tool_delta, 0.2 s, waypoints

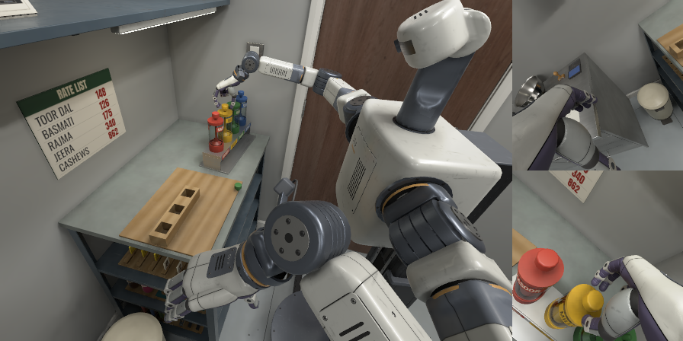R -108 470 1085, 0 100 1, -99 -1 17, 45, tips 15 17 124, 24 77 125, 6 77 125, -10 41 61, -22 40 55. L -34 404 193, 0 100 0, 100 0 -8, 96, tips 15 12 123, 21 -106 124, 4 -106 125, -13 -107 122, -28 -104 102. Base. Camera 1589, 4 61 79, 100 -7 0

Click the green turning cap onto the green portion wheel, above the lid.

R501499487500500500499t500500500i500501500m500501500r500500502l501500501 L500500500 B500500500
